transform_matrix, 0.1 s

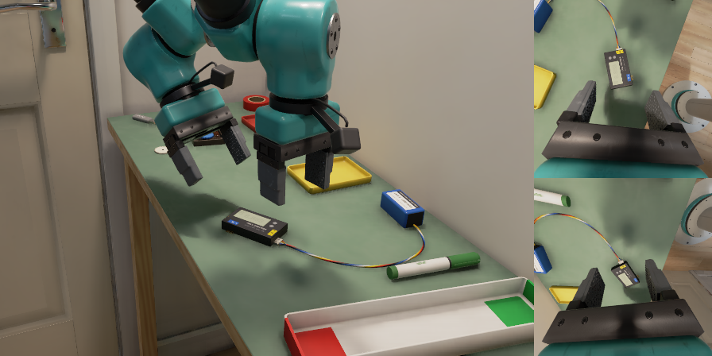R 696 -69 122, 1 -3 -100, -99 -12 -1, 64. L 664 87 89, 19 -64 -75, -98 -14 -13, 76. Camera 317 -595 457, 48 75 -45, 85 -52 4
right matrix: 0.121 -0.993 0.011 0.696 -0.992 -0.122 -0.032 -0.069 0.033 -0.007 -0.999 0.122; gripper: 0.064
left matrix: 0.023 -0.981 0.192 0.664 -0.757 -0.143 -0.638 0.087 0.653 -0.131 -0.746 0.089; gripper: 0.076

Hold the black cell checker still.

right matrix: 0.275 -0.961 0.016 0.706 -0.961 -0.276 -0.030 -0.055 0.033 -0.007 -0.999 0.101
left matrix: 0.156 -0.953 0.261 0.671 -0.697 -0.294 -0.654 0.073 0.700 -0.080 -0.710 0.076
